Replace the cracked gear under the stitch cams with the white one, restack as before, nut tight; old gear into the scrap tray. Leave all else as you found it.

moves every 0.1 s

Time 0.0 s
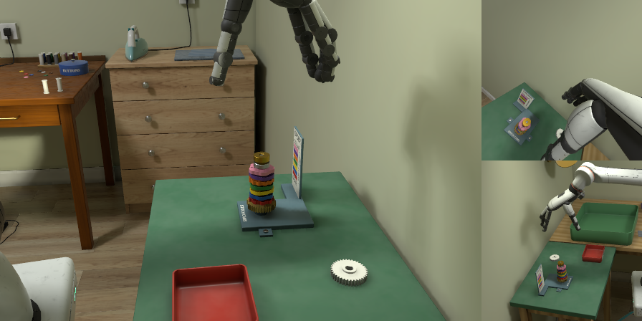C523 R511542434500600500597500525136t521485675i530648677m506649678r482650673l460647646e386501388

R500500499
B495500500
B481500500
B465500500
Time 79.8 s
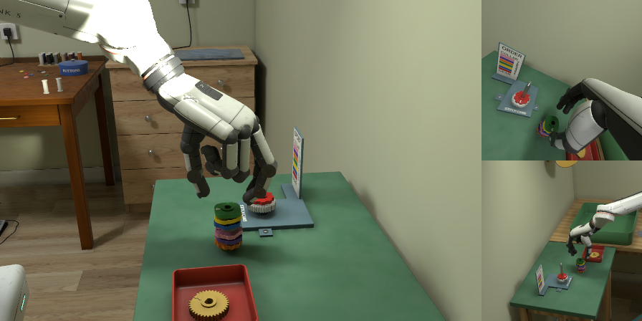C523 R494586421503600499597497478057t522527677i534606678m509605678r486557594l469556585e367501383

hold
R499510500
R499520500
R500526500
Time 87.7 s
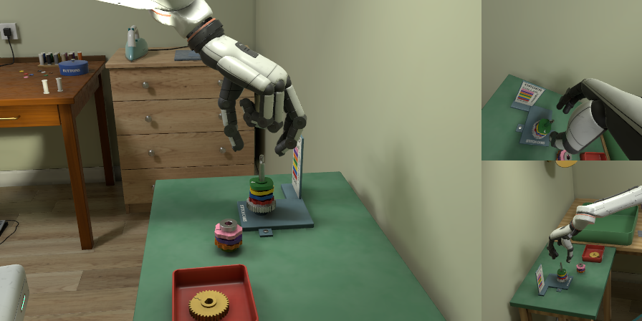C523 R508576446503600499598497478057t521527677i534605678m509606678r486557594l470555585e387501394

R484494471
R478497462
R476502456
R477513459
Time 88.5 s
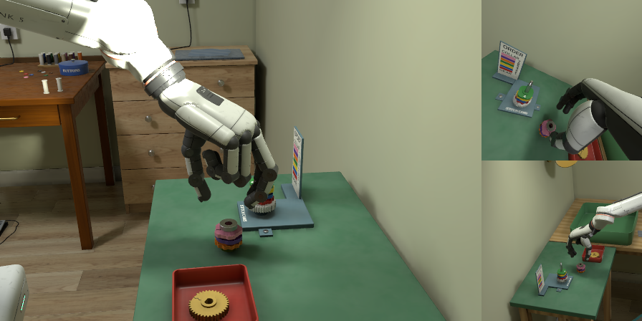C523 R494590421503600500598497478057t521527677i534605678m509606678r486557594l470555585e368500383

R499519498
R500509499
hold
hold
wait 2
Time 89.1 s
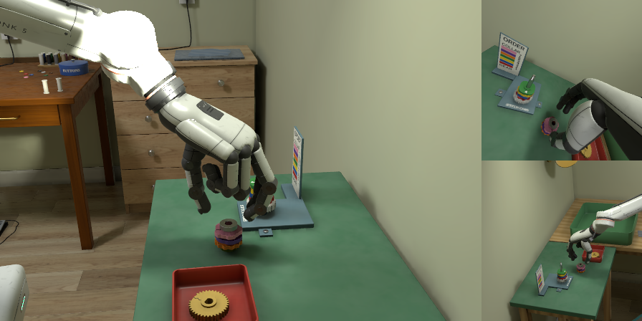C523 R494594421503600499597497478057t521527677i534605678m509606678r486557594l470555585e369500383

R499507500
R499515500
R500522500
R500525500
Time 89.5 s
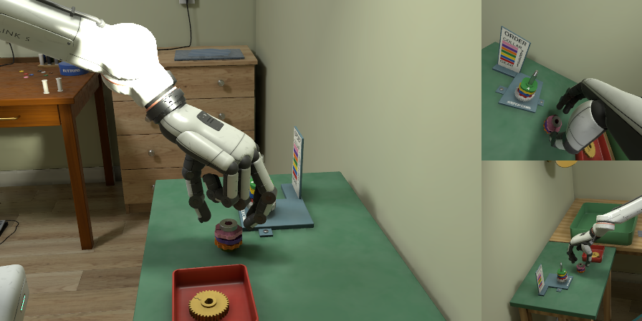C523 R494599421503600499598497478057t521527677i534605678m509606678r486557594l470555585e371500384

R499524499
R500518499
R500513499
R500508500
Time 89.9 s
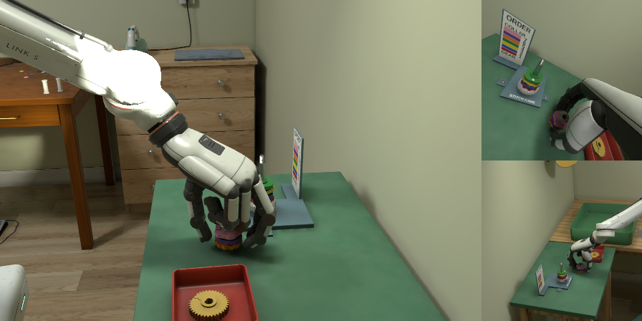C523 R494608421503600499598497478057t521527677i534605678m509606678r486557594l470555585e374500386

R499504499
hold
hold
R500499500t501503500i500497500m500497500
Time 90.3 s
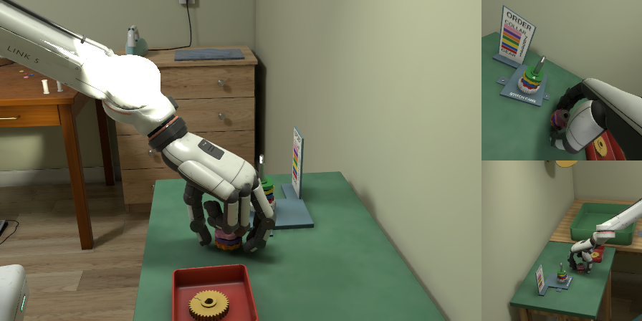C523 R494609421503600499597497478057t521527677i534605678m509606678r486557594l470555585e375500386

Rt501508500i500491500m500491500
Rt500512500i500487500m500488500
Rt500511500i500494500m500494500
Rt500498500i499499500m500494500
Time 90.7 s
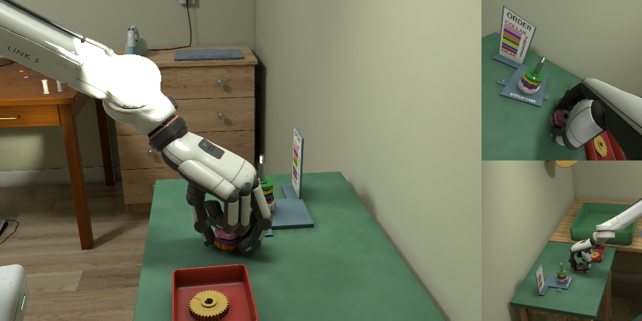C523 R494609421503600499597497478041t521535677i534597679m509597679r486557594l470555585e375500386

Rt501503499i499497499m500498499r500500499
Rt501508498i499493498m500496498r500500496l500501497
Rt501510498i500495499l501500496
R500498499r500500496l501501496
